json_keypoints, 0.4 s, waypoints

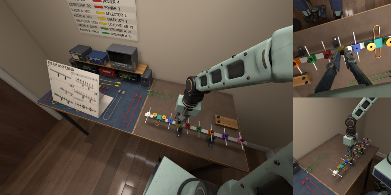R 310 173 124, 1 0 -100, -27 96 -1, 13. Head 33 52. Camera -17 176 674, 52 34 -78, 55 -84 0
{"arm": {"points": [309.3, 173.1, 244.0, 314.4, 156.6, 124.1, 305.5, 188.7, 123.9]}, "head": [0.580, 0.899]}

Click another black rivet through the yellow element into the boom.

{"arm": {"points": [309.5, 172.9, 245.0, 316.4, 149.4, 125.0, 303.7, 196.0, 124.9]}, "head": [0.577, 0.899]}
